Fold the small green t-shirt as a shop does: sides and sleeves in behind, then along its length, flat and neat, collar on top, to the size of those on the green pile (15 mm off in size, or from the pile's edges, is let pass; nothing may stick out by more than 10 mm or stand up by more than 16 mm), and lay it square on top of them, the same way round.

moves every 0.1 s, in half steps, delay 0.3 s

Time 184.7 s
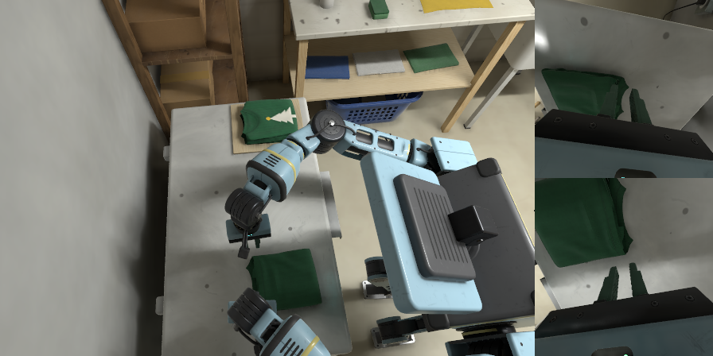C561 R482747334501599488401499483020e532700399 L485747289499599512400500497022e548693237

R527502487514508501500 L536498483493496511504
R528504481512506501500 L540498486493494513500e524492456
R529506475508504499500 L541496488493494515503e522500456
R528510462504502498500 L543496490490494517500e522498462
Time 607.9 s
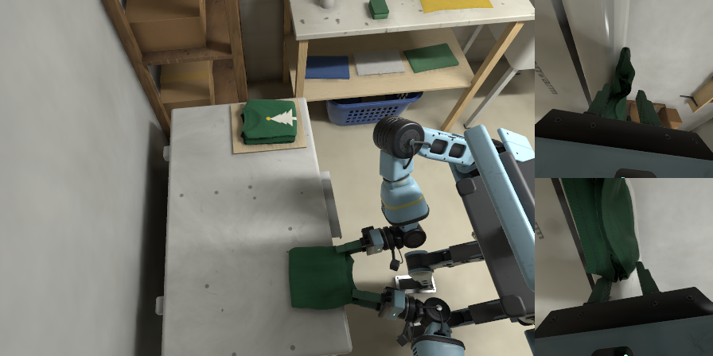C561 R544763334405522479479403493042e577690388 L551763302402505520498401515045e599742216

hold
R500504500500500500490
R502508500500500500480e499502490
R504510500e502498482
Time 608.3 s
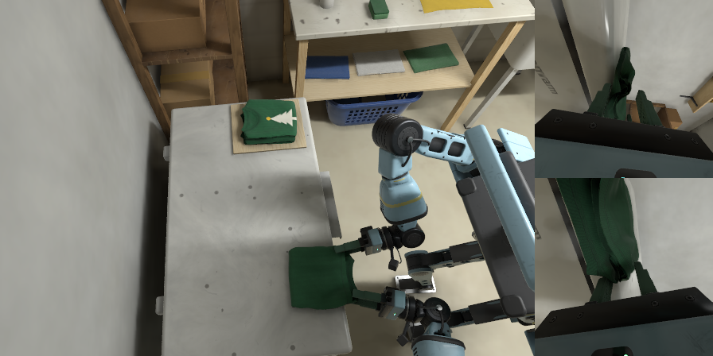C561 R544763334405523479478403493038e577690390 L551763302402505520498401515045e599742216

R504510500500500500491e502500482 L500500500
R502508500e501502486
R502508502500500500495e499504492
R502506502500500500495e498504496
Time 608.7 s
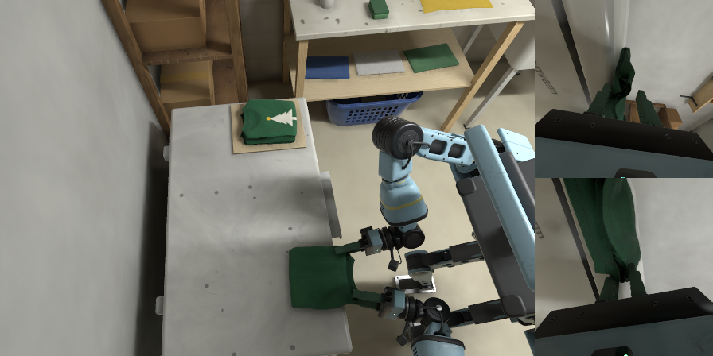C561 R544765334405523479478403493011e577690388 L551764302402506520498401515045e599742216

Re500500496
L498500500
L494496499
L492494499
